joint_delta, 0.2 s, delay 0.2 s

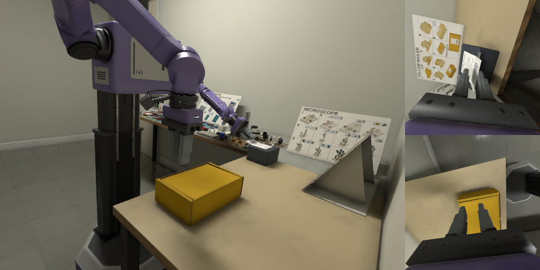R joints 125 29 30 97 -40 -60 -29, 523 -221 922, -1 0 -100, -99 10 1, 28. L joints 121 124 23 119 -141 -5 109, 428 412 845, 86 -18 -47, -47 5 -88, 20. Torso joints 784. Base. Camera 857 -580 1106, -58 78 -25, 78 62 9

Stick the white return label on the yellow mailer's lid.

R499500500499500500500500 L495498508505505495502480 B500500500
